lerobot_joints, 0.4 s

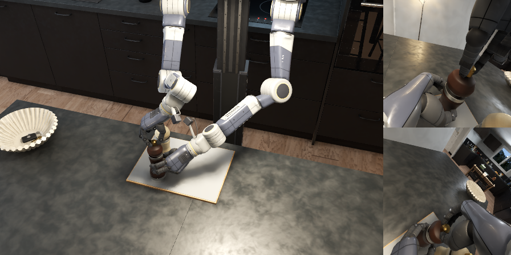R joints -1 35 -21 81 -28 -115 82, 527 -209 1098, 1 0 -100, 24 -97 0, 15, tips 15 31 124, 24 60 125, 6 62 125, -10 43 56, -22 42 51. L joints -7 38 -53 44 92 -20 -1, 526 -206 993, -21 -80 -56, -97 25 0, 40, tips 15 -20 124, 24 -75 125, 7 -76 125, -10 -43 56, -22 -42 51. Torso joints 799. Base. Camera 1462 132 2014, -74 -16 -66, -18 98 -3
{"right_j1.pos": -1.2, "right_j2.pos": 35.5, "right_j3.pos": -20.8, "right_j4.pos": 81.2, "right_j5.pos": -28.0, "right_j6.pos": -114.7, "right_j7.pos": 82.4, "right_grip.pos": 15, "right_thumb_x.pos": 14.6, "right_thumb_y.pos": 31.4, "right_thumb_z.pos": 124.1, "right_index_x.pos": 24.2, "right_index_y.pos": 60.0, "right_index_z.pos": 125.2, "right_middle_x.pos": 6.4, "right_middle_y.pos": 61.9, "right_middle_z.pos": 125.4, "right_ring_x.pos": -9.9, "right_ring_y.pos": 43.0, "right_ring_z.pos": 55.6, "right_little_x.pos": -21.8, "right_little_y.pos": 41.6, "right_little_z.pos": 50.8, "left_j1.pos": -7.4, "left_j2.pos": 37.5, "left_j3.pos": -52.7, "left_j4.pos": 44.4, "left_j5.pos": 91.6, "left_j6.pos": -19.6, "left_j7.pos": -0.5, "left_grip.pos": 42, "left_thumb_x.pos": 15.5, "left_thumb_y.pos": -20.2, "left_thumb_z.pos": 124.0, "left_index_x.pos": 23.7, "left_index_y.pos": -74.9, "left_index_z.pos": 125.1, "left_middle_x.pos": 6.7, "left_middle_y.pos": -75.5, "left_middle_z.pos": 125.2, "left_ring_x.pos": -9.9, "left_ring_y.pos": -42.9, "left_ring_z.pos": 56.1, "left_little_x.pos": -22.0, "left_little_y.pos": -42.1, "left_little_z.pos": 50.7, "t1.pos": 799.3, "forward.pos": 0.0, "left.pos": 0.0, "turn_left.pos": 0.0}

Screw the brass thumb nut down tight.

{"right_j1.pos": 11.4, "right_j2.pos": 24.3, "right_j3.pos": -25.2, "right_j4.pos": 98.3, "right_j5.pos": -16.4, "right_j6.pos": -94.1, "right_j7.pos": 42.7, "right_grip.pos": 25, "right_thumb_x.pos": 14.8, "right_thumb_y.pos": 26.5, "right_thumb_z.pos": 124.1, "right_index_x.pos": 24.1, "right_index_y.pos": 64.9, "right_index_z.pos": 125.3, "right_middle_x.pos": 6.3, "right_middle_y.pos": 66.4, "right_middle_z.pos": 125.3, "right_ring_x.pos": -10.0, "right_ring_y.pos": 43.3, "right_ring_z.pos": 55.4, "right_little_x.pos": -21.4, "right_little_y.pos": 41.6, "right_little_z.pos": 50.8, "left_j1.pos": -7.6, "left_j2.pos": 37.5, "left_j3.pos": -52.4, "left_j4.pos": 44.1, "left_j5.pos": 92.0, "left_j6.pos": -19.7, "left_j7.pos": -1.0, "left_grip.pos": 26, "left_thumb_x.pos": 18.0, "left_thumb_y.pos": -53.3, "left_thumb_z.pos": 113.0, "left_index_x.pos": 21.7, "left_index_y.pos": -58.6, "left_index_z.pos": 121.6, "left_middle_x.pos": 6.1, "left_middle_y.pos": -58.9, "left_middle_z.pos": 119.9, "left_ring_x.pos": -10.1, "left_ring_y.pos": -42.3, "left_ring_z.pos": 56.0, "left_little_x.pos": -21.4, "left_little_y.pos": -41.2, "left_little_z.pos": 51.0, "t1.pos": 799.2, "forward.pos": 0.0, "left.pos": 0.1, "turn_left.pos": 0.0}
